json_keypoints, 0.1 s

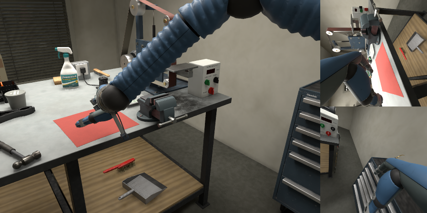R 643 102 1081, 0 0 -100, 100 0 0, 154, tips 26 -17 196, 37 167 199, 7 168 200, -22 168 194. L 405 1187 1009, 23 82 -53, -97 26 -2, 67, tips 27 -11 198, 26 -138 200, 10 -70 120, -18 -64 107. Camera -400 798 1421, 91 13 -40, 14 -99 0
{"right": {"points": [642.9, 102.6, 1200.5, 555.8, 102.3, 1080.7, 729.4, 102.4, 1080.3], "thumb": [26.3, -17.3, 196.4], "index": [37.1, 167.0, 198.5], "middle": [7.0, 167.8, 199.6], "ring": [-22.1, 168.4, 193.7]}, "left": {"points": [377.5, 1088.7, 1072.6, 362.3, 1198.0, 1008.3, 446.9, 1175.5, 1009.7], "thumb": [26.8, -10.8, 197.7], "index": [26.5, -138.4, 199.8], "middle": [10.5, -70.1, 120.2], "ring": [-18.4, -64.5, 106.6]}}

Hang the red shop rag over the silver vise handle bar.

{"right": {"points": [642.6, 102.4, 1200.7, 555.6, 102.2, 1080.8, 729.2, 102.3, 1080.6]}, "left": {"points": [379.6, 1093.3, 1061.4, 364.5, 1202.5, 996.8, 449.3, 1179.7, 998.2], "thumb": [26.7, -10.9, 197.6], "index": [26.4, -138.3, 199.8], "middle": [10.9, -70.1, 120.0], "ring": [-18.7, -64.5, 106.9]}}
